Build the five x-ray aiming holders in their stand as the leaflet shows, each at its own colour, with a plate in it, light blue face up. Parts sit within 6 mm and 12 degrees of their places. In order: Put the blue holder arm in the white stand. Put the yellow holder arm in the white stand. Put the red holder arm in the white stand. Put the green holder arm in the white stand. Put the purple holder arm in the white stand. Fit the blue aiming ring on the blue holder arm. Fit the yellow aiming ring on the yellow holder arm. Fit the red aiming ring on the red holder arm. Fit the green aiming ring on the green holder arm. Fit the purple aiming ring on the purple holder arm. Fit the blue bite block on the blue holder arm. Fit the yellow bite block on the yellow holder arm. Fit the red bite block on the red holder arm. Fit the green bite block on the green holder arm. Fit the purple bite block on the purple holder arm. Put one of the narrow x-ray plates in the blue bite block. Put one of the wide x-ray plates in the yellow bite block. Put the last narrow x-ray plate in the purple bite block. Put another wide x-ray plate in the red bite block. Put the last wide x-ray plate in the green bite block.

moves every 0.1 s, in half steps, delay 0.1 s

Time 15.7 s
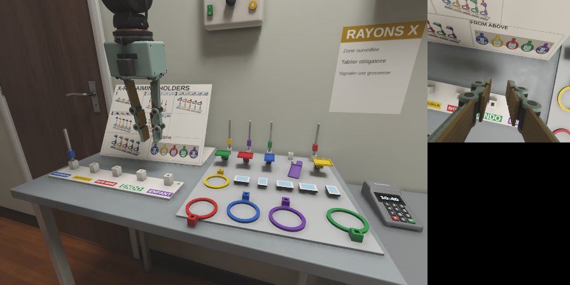C518 R461536392501599514597503476030e430355321

R610500524
R609502527501502494500
R609502529
R608506535501502494500
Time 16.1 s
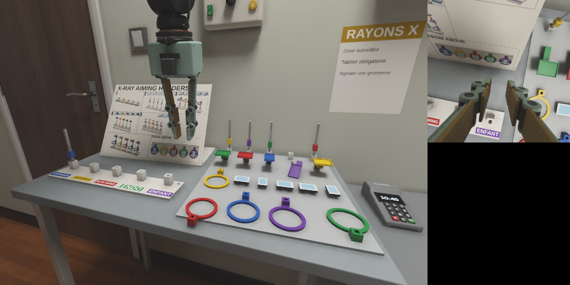C518 R481536396501599514597502476030e442360325

R603514542501504494500
R594524556
R582530563
R563534565
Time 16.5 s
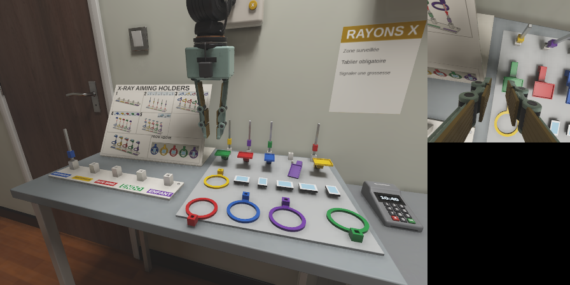C518 R505540408501599513597502475030e455370334

R542534561502502496500
R522528548
R512520531
R505508516
